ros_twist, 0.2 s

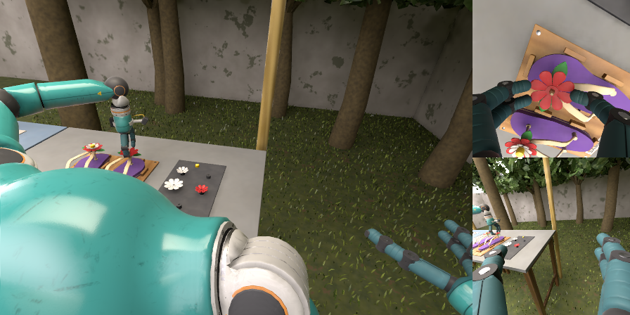R 232 -452 256, 87 48 -7, 48 -88 -8, 126, tips 0 -75 146, 12 74 147, -12 74 147. L 544 349 76, 3 1 -100, -86 -51 -3, 52, tips 0 34 135, 12 -35 136, -12 -34 136. Base. Camera -135 -252 551, 83 23 -50, 30 -95 6

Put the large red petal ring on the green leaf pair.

right_twist: {linear: {x: 0.000, y: 0.000, z: 0.000}, angular: {x: 0.00, y: 0.00, z: 0.00}}
right_gripper: {position: 0.126}
right_thumb: {thumb_x: 0.000, thumb_y: 0.000, thumb_z: 0.000}
right_index: {index_x: 0.000, index_y: 0.000, index_z: 0.000}
right_middle: {middle_x: 0.000, middle_y: 0.000, middle_z: 0.000}
left_twist: {linear: {x: -0.001, y: -0.008, z: 0.039}, angular: {x: -0.01, y: -0.07, z: 0.00}}
left_gripper: {position: 0.061}
left_thumb: {thumb_x: 0.000, thumb_y: 0.007, thumb_z: 0.002}
left_index: {index_x: 0.000, index_y: -0.008, index_z: 0.006}
left_middle: {middle_x: 0.000, middle_y: -0.014, middle_z: 0.006}
cmd_vel: {linear: {x: 0.000, y: 0.000}, angular: {z: 0.00}}
